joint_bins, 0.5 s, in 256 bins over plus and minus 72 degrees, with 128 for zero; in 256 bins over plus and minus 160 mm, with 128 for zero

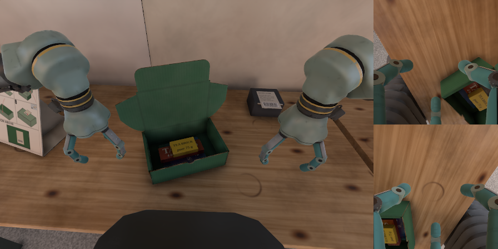R joints 85 51 -66 127 -132 137 35, 383 -234 148, 0 0 -100, -98 17 0, 88, tips 0 -52 147, 44 26 146, -45 26 146. L joints 101 53 -87 127 -117 117 46, 385 229 149, 0 0 -100, 98 17 0, 81, tips 0 48 146, 43 -24 146, -42 -24 146. Torso joints 283. Base. Head 2 45. Camera 107 3 522, 71 2 -70, 3 -100 0

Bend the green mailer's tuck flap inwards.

128 129 128 128 128 128 128 159 128 128 128 128 128 128 128 128 128 128 128 128 128 128 128 128 146 128 128 128 128 128 128 128 128 128 128 109 65 146 128 128
